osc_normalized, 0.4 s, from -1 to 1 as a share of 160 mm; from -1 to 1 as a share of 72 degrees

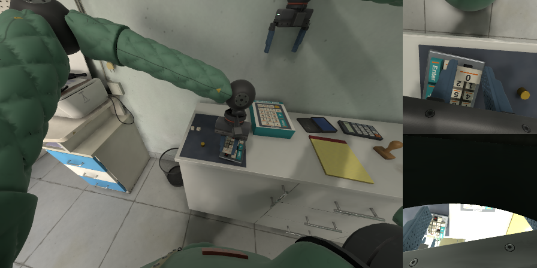R 741 -406 326, 0 0 -100, 0 -100 0, 110. L 453 -146 63, -19 9 -98, 44 90 0, 34. Camera 143 -13 465, 71 -7 -70, -11 -99 0

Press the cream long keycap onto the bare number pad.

[0.001, -0.001, -0.001, 0.000, 0.000, 0.000, -1.00, -0.002, -0.002, -0.085, 0.000, 0.001, 0.008, 0.49]
